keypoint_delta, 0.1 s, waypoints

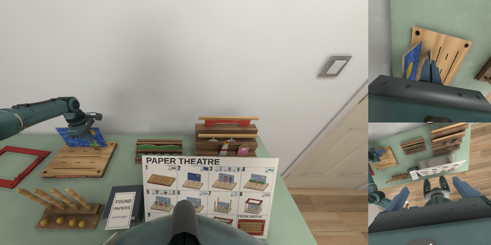R 5 -32 303, 0 100 0, 100 0 0, 110. L -451 516 455, 0 100 1, 1 1 -100, 2. Base. Head 0 41. Camera 630, 0 66 75, 100 0 0

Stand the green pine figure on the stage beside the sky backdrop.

R500500500 L497503502501500503501501494 B500500500 E503497
